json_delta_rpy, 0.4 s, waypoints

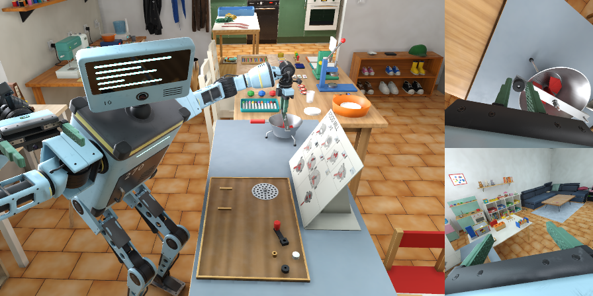R 340 -418 492, 98 -13 -17, -12 -99 9, 110. L 344 777 120, 0 0 -100, 73 -68 0, 30. Base. Camera 941 -700 823, -48 71 -51, 84 54 -3

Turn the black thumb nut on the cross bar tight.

{"left": {"position": {"x": 0.2, "y": 0.1, "z": 0.0}, "rotation": {"roll": -0.2, "pitch": 0.5, "yaw": 51.2}}, "base": {"forward": -0.2, "left": 0.0, "turn_left": 0.0}}
